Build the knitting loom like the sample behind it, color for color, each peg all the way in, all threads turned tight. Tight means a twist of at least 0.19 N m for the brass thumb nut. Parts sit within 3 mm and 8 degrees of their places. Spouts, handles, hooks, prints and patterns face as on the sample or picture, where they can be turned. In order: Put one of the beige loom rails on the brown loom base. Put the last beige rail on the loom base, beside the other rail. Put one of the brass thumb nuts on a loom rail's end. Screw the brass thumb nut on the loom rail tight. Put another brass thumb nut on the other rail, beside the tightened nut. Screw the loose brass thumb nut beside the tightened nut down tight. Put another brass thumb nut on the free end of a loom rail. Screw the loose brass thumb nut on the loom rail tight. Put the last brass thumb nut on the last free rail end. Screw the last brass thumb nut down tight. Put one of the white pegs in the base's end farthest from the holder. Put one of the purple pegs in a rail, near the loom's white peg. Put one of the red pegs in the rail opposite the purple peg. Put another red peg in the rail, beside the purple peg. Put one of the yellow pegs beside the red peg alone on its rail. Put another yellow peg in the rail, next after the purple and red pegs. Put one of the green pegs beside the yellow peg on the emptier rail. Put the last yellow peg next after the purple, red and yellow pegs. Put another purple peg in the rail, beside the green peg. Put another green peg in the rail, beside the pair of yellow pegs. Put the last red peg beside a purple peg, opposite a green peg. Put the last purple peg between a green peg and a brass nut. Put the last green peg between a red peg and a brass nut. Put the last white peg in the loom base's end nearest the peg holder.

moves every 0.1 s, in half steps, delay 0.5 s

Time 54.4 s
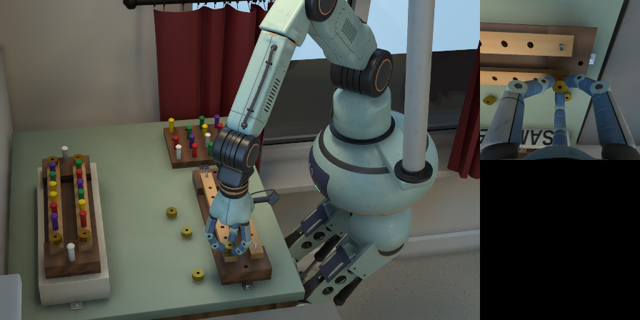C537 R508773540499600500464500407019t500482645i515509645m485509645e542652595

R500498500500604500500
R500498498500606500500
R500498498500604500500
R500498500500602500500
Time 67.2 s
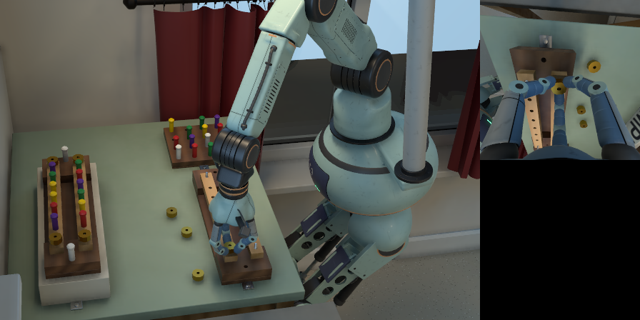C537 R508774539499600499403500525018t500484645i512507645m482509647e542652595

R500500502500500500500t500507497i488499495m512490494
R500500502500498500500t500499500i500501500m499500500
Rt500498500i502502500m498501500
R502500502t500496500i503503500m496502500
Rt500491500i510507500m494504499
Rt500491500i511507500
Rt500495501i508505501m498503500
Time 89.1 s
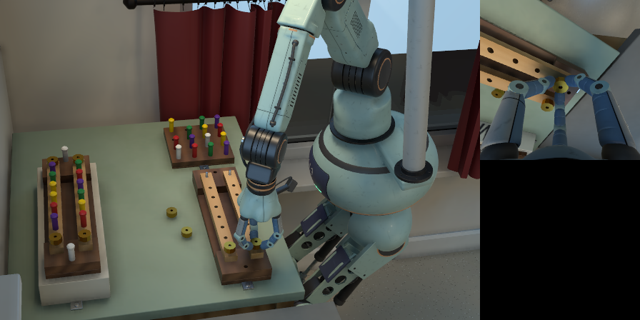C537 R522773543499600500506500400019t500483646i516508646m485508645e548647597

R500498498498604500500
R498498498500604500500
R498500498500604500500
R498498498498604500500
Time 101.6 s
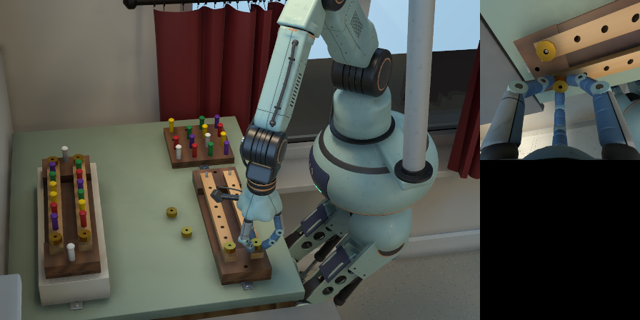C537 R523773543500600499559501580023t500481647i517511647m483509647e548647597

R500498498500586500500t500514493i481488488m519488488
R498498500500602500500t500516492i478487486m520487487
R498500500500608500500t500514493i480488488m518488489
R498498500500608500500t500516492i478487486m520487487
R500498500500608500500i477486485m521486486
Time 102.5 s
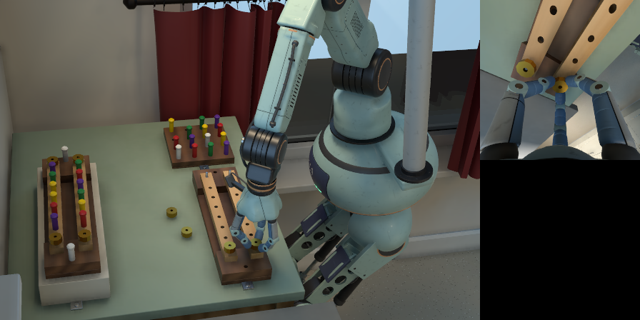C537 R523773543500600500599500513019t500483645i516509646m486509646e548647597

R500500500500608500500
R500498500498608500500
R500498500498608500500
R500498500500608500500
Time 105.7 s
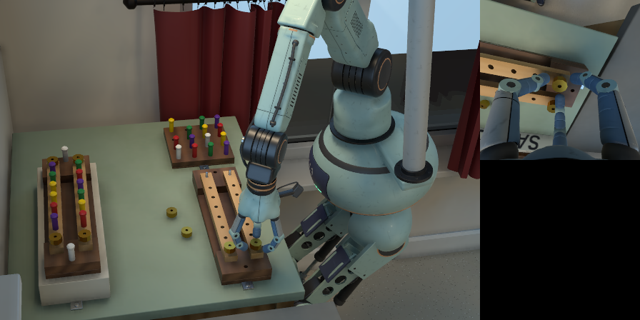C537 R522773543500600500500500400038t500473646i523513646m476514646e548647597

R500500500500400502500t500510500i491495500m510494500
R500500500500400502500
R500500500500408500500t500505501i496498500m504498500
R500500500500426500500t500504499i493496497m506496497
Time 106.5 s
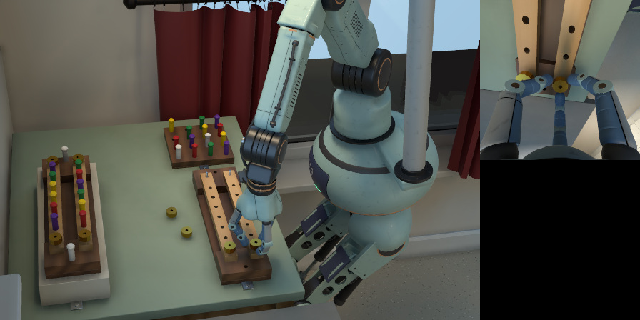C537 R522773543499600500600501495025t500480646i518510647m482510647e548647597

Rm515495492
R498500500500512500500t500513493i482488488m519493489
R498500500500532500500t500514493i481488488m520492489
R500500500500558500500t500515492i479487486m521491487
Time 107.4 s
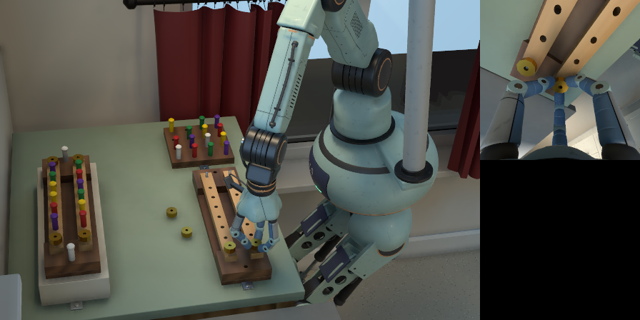C537 R523773543500600500597500523019t500483645i515509646m485508645e548648596

R500500500500610500500
R500500500500612500500
R502498500500612500500
R502498500498610500500
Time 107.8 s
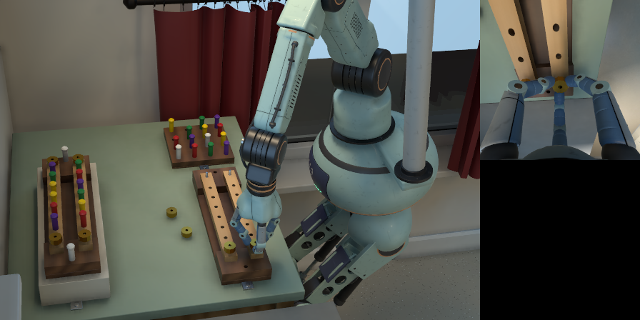C537 R522774543500600500592500462019t500483645i516509646m485507645e548648596

R502500500498612500500
R502498498500612500500
R502498498500600500500
R502500498500576500500
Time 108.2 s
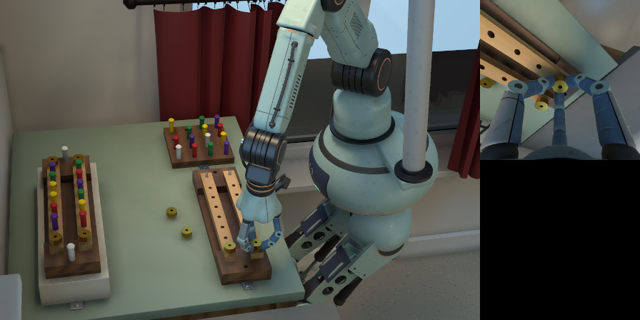C537 R522774543500600500525500403018t500483645i515509645m486507645e548648596

R500498498500562500500
R500498498500556500500
R500498496498554500500
R500498496498556500500
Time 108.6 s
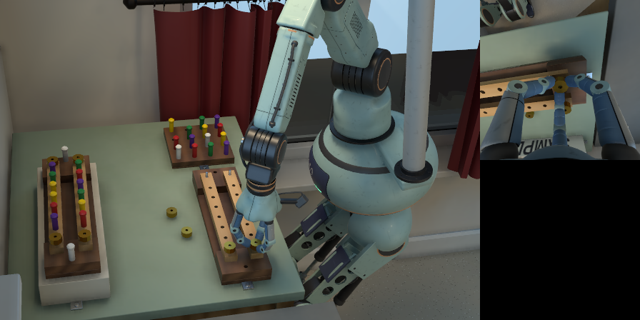C537 R522774543499600499454499411018t500483645i515509645m486507645e548648596

R500498496500558500500
R500498496500558500500
R500498496500548500500t500520489i469487479m524485482
R500498494498532500500
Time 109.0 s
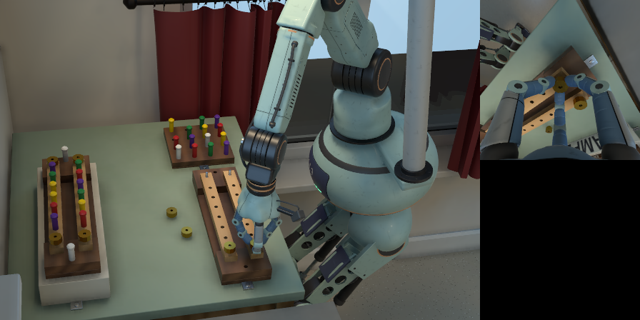C537 R522774544500600500411500454018t500483645i516508645m486508645e548648596

R500498494498522500500i467489479m522483483
R498498496500520500500m523481482
R500498498500520500500i469491479m524480481
R500498500500518502500
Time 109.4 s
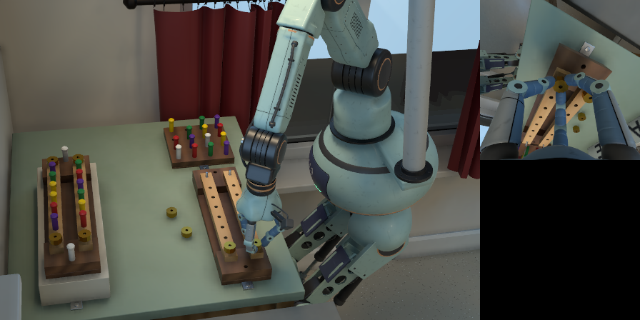C537 R523774544500600500400500494018t500483645i517507645m488509645e548648597

R500498500500526500500i469494480m523479481
R500498500500542500500
R498498500500544500500t501519489i468496479m522476480
R500498500500534500500
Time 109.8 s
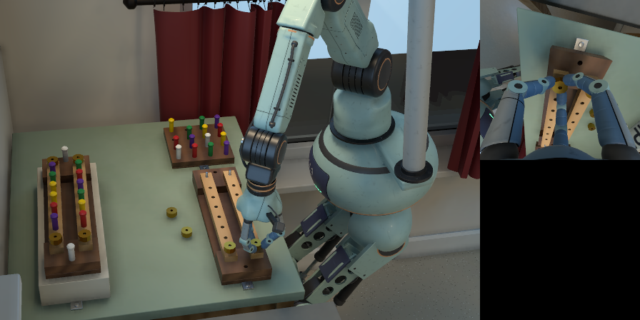C537 R523774543500600499401500512018t500483645i516505645m487511645e548648596

R500498500500524500500t501519489i467499480m520473480
R500498500498520500500
R500498502498520500500t501519489i466500480m519471480
R500498502500520500500
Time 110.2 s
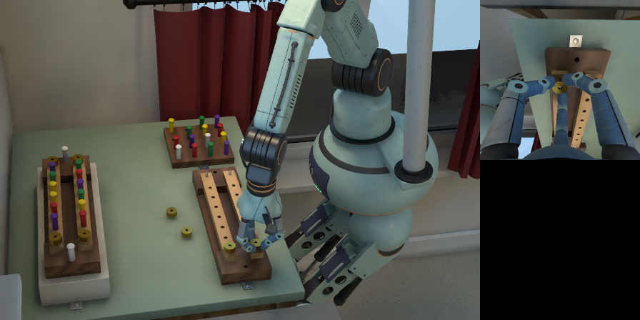C537 R523774543500600500406500535018t500484645i516503645m488513645e548648596

R500498502500520500500t501519489i466502480m518470479
R500500500500500500500
Rt501519489i465503480m518468479
Rt501519490i465503480m518468479
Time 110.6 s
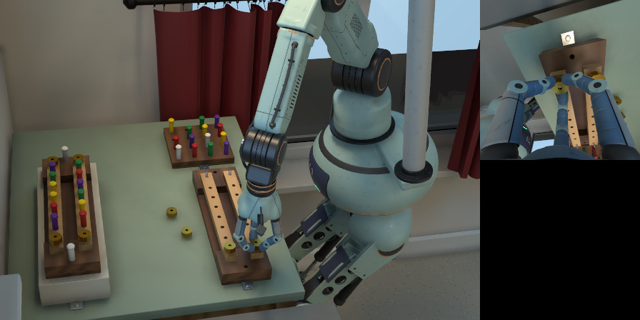C537 R523774543500600500414500551018t500484644i516503644m488513645e548648596

Rt501519489i465504480
Rt501519489m518468478
Rt501518490i467502481m519469479
Rt501509496i483498492m513487492
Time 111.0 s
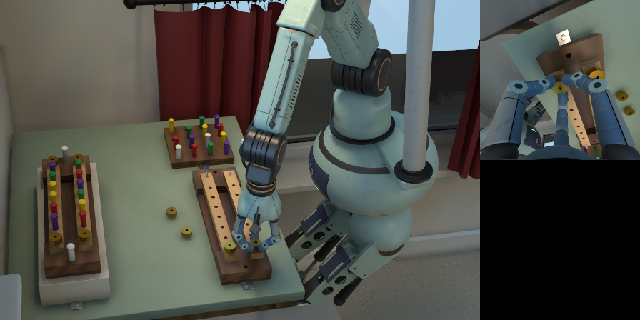C537 R522774543500600500420500559018t500484644i516503644m488513645e548648596

R502500502500500500500t500499500i500499500m501501500
R500500502500498500500t500498500i502501500m499501500
Rt500496500i503503500m496501500
R500500500t500492500i506507500m492502500
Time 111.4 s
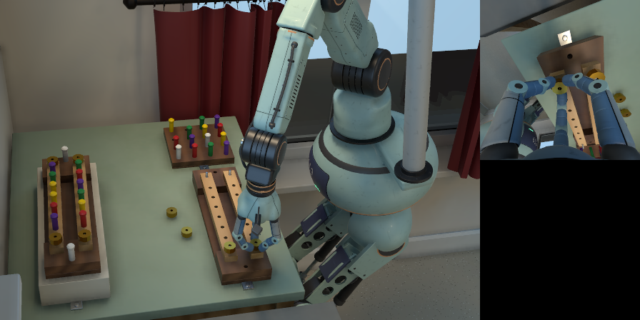C537 R522774543500600500418500558017t500484644i515504644m486512645e548648596

R500496500t500491501i507509501m491501501
R500488500t500494501i505508501
R500476500
R484472509500498500500t500499501
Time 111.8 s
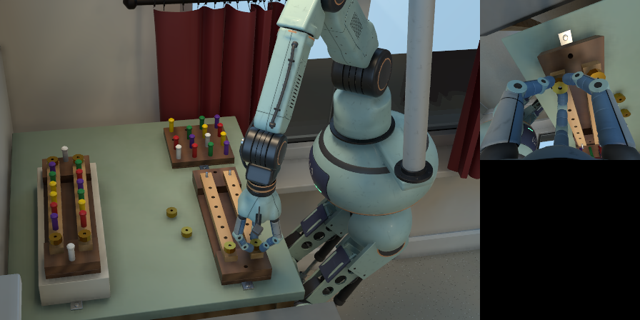C537 R523774543500600500418500557021t500482645i518503645m486514646e548648596

R461474523500494500500i500501501m499499500
R435488538500492500500
R420506549500490500500
R414516553500488500500
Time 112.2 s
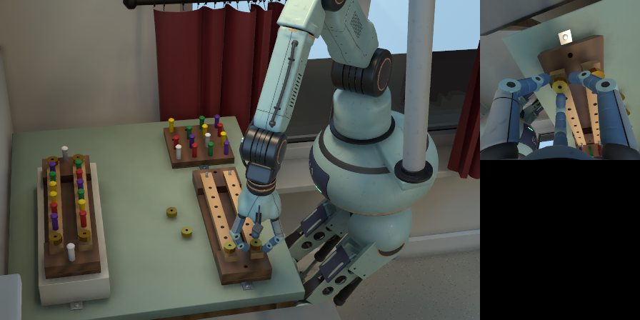C537 R522773543500600500418500557038t500473646i524512646m477515646e548647597

R414518551500488500500
R416520551500488502500
R420522549500488502500
R431524542502490502500
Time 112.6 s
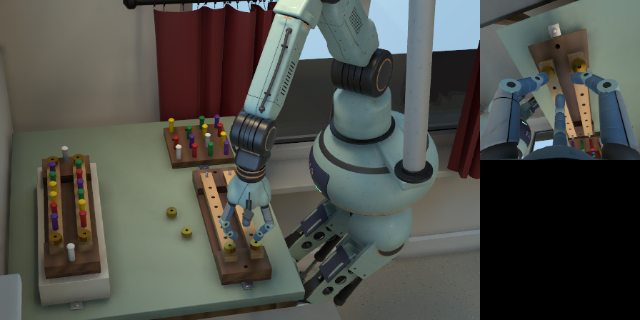C537 R515768548500600499416500554040t500472647i524514647m476514646e547645601

R451524530502494502500
R473524517500496500500
R486520508
R496514502
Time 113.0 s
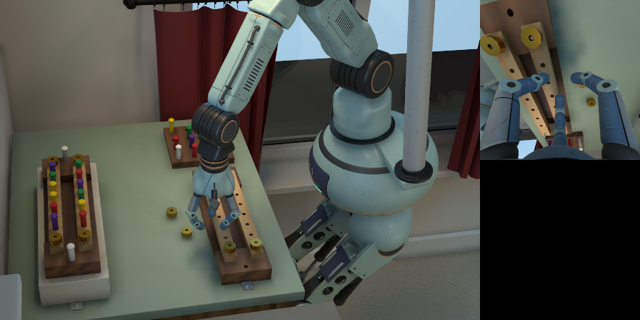C537 R496771559500600499411501546040t500472647i524514647m476514646e538649605

R500508500
hold
R500502500
hold
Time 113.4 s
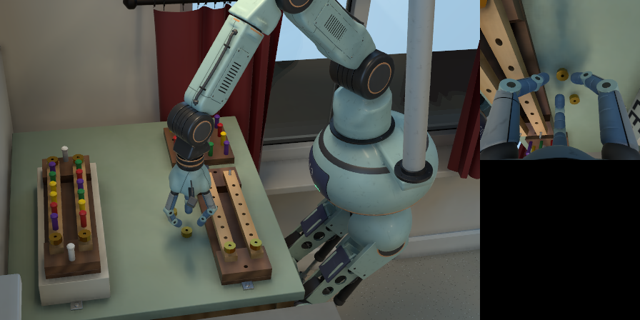C537 R485776565500600500409500542040t500472647i524514647m476514646e531653606

hold
R500502500
R500508498502498502500
R498516496
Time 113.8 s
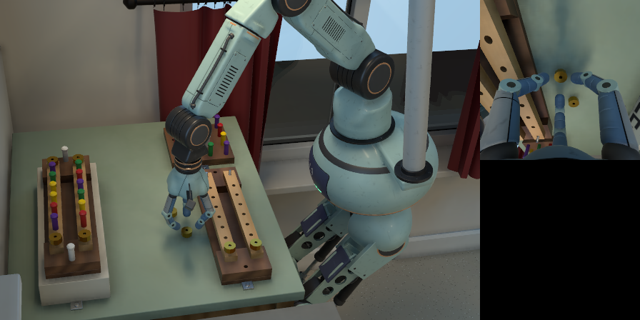C537 R484779566500600499409500541040t500472647i524514647m476514646e530654606

R498522496
R500524498t500506500i495497500m505498500
R500524498t500512500i490494500m510495500
R500520500t500509500i493495500m508496500
R500510500t500504498i494496497m505497498
Rt500506497i491495495m508495496
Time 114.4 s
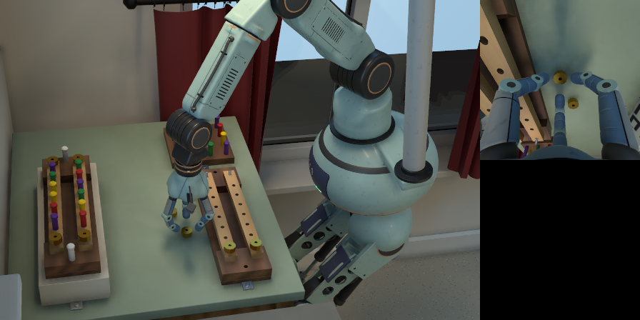C537 R484781566499600500408499540040t500472647i524514647m476514646e530655604

Rt500508496i489494494m511494494
Rt500506498i492496497m508496497
hold
hold
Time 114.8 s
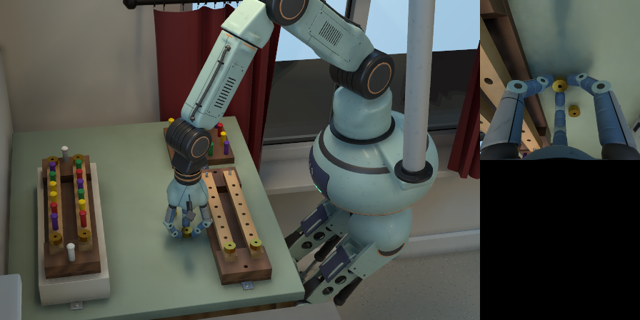C537 R484786565499600500408499540024t500481647i517510647m483510647e528658603

R500486500
R500472504500498500500
R505460520500490500500
R509456538500482500500
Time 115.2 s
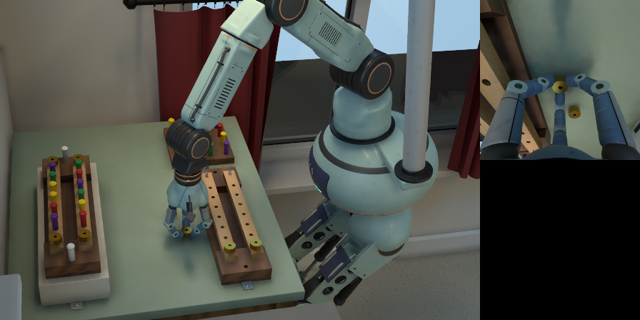C537 R484786565499600500408499540021t500482646i516509646m484509645e528658603

R514460556500474500500
R516468568500468498500
R518474573500464498500t500506497i491495496m508495496
R518476573502464500500t500507497i490494495m509495495
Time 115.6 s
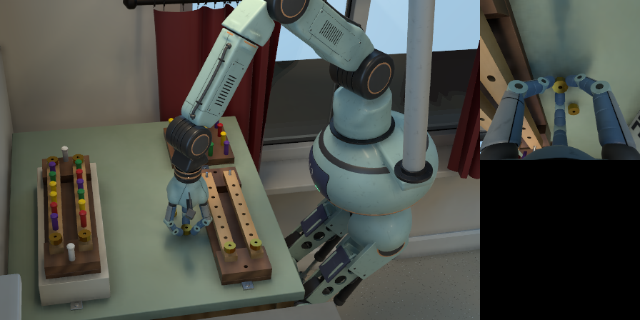C537 R484783566499600500408499540021t500482646i516509646m484509646e529657604

R518476571502466500500t500508496i489493494m511494494
R518476571502466500500t500509496i488493494
R516478569502468500500
R516482566502470498500
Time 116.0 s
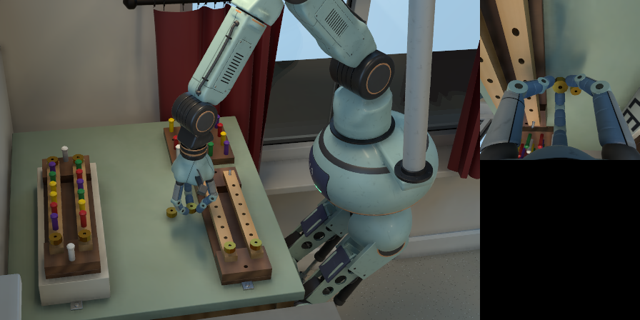C537 R486776575499600500403499525021t500482646i516509646m484509646e534648612

R514488552500476498500
R509494538500482500500
R505502524502488500500
R502508514
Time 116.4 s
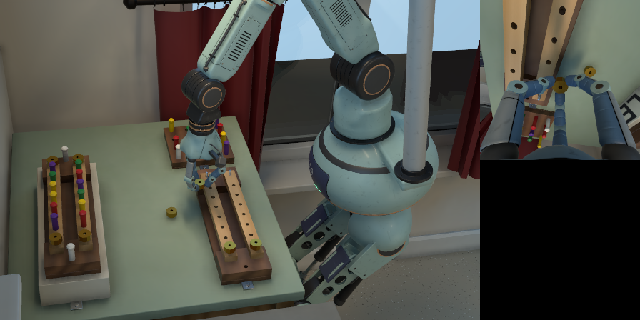C537 R490770590499600500400499499020t500482646i516509646m484509645e540641621

R500508506502498500500
R500506502
hold
hold
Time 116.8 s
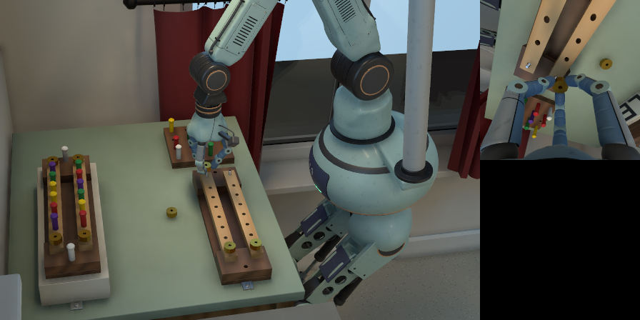C537 R494767604499600499403499478020t500482646i516509646m484509645e544637627

hold
R500502500t500513493i482490489m517490490
R500506498t500516492i478488487m520489488
R502508498i478487486
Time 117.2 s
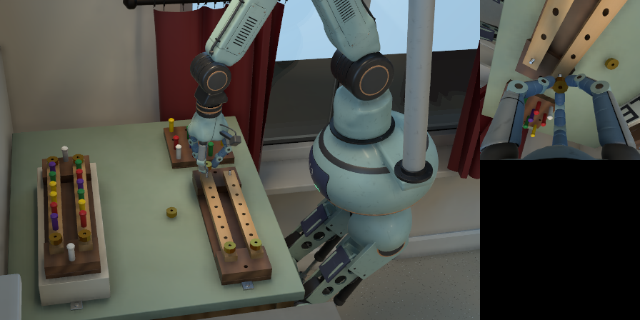C537 R494768606499600501403499475020t500482646i516509646m484509645e544638627

R500510500t500516492m520489488
R500510500
R500510500
R502510500
R500510500
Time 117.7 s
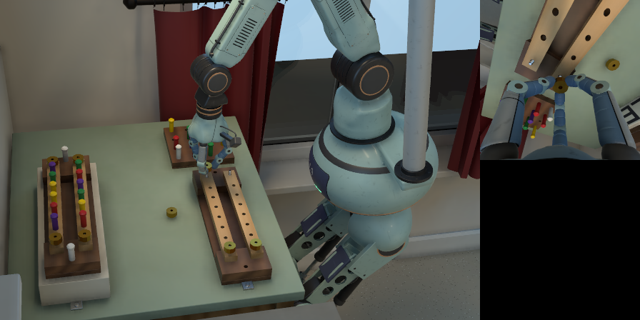C537 R494769606499600501403499475019t500483645i516509646m485508645e543638627

R500508500498510500500
R500504500498530500500
R500500498500558500500
R500500498500584500500
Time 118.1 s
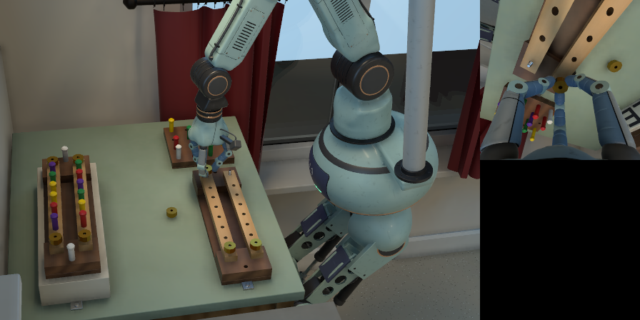C537 R494771606499600501403499475019t500483645i516508646m485508645e542639626

R498500498500598500500
R498500498500604500500
R500500498500606500500
R498500498500604502500
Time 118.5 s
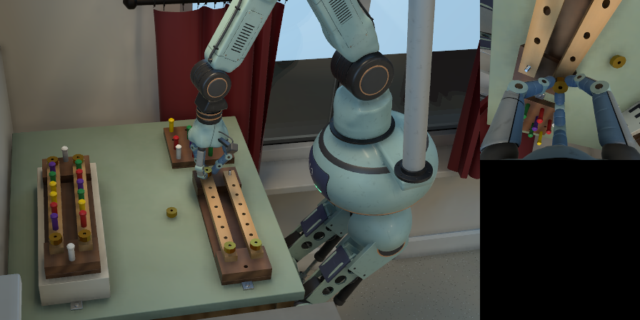C537 R494773606499600500401499485019t500483645i516508646m485508645e541640626

R498500498500604502500
R498500498498604502500
R498500500498604500500
R498500500500606500500
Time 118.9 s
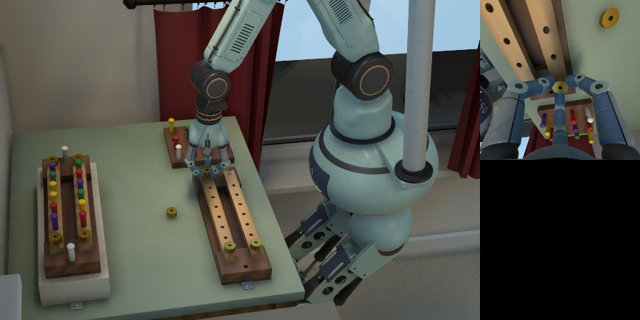C537 R494773606500600500419500559019t500483645i515508646m485508645e540640626

R498500498500604500500
R498500500500602500500
R498500500500594500500t500508496i488493494m511494494
R500500500500576500500t500499500i500499500m500499500
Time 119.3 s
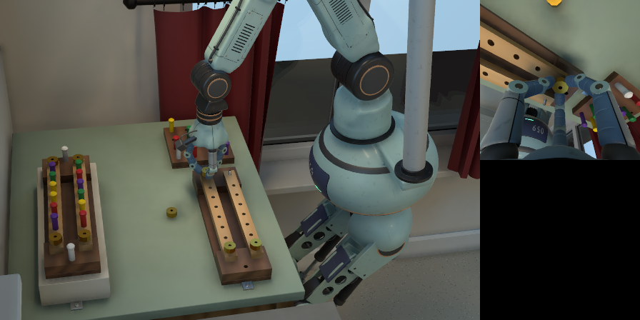C537 R494773606499600500484500599019t500483645i515508646m485508645e541640626

R500500500500548500500t500498500i502501500m498501500
Rt500496500i503502500m496502500
R500500500500492500500t500494500i505504500m494503500
R500500500500468500500t500493501i506504500m494503501
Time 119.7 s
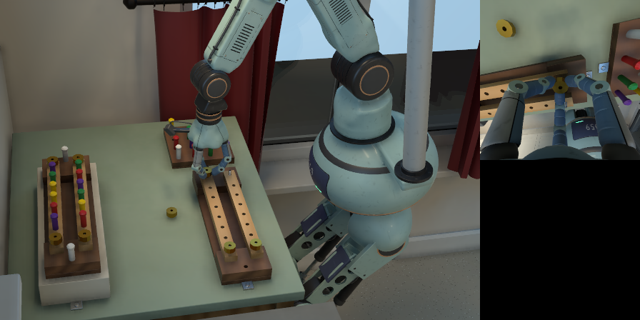C537 R494773606500600500557500582019t500483645i516508646m485508645e540640626

R500498500500442500500i504503500
R500498500500418500500m498502501
R500500500500404500500
R500500500500398500500
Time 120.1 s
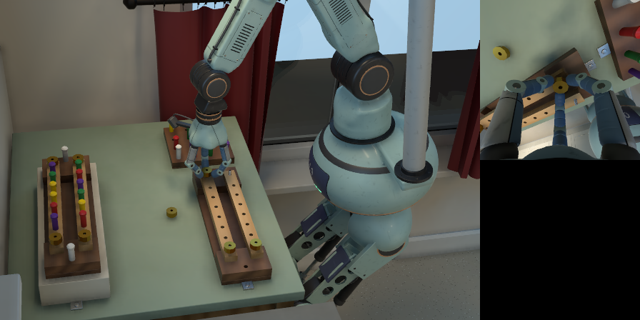C537 R494773606500600500578500563026t500479645i519510646m482510645e540640626

R500498500500396500500
R500498500500394500500
R500500500500396500500
R500500500500398500500
